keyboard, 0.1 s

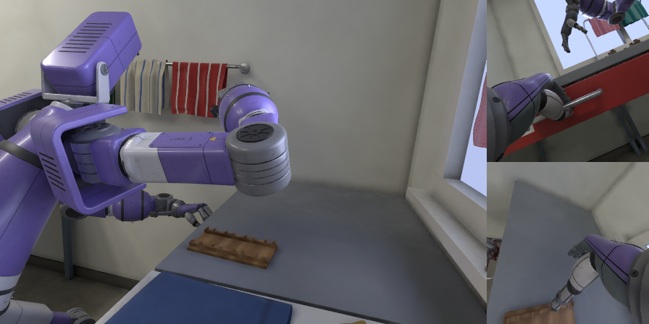R 40 216 821, -7 100 -6, 77 9 63, 96, tips 15 -12 123, 21 102 125, 4 106 125, -13 107 122. L -92 460 994, 63 62 -46, -62 77 18, 0, tips 14 -43 124, 21 -51 124, 4 -49 124, -12 -48 120. Base. Camera 1157, 1 21 98, 100 -6 0

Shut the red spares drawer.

L> d1
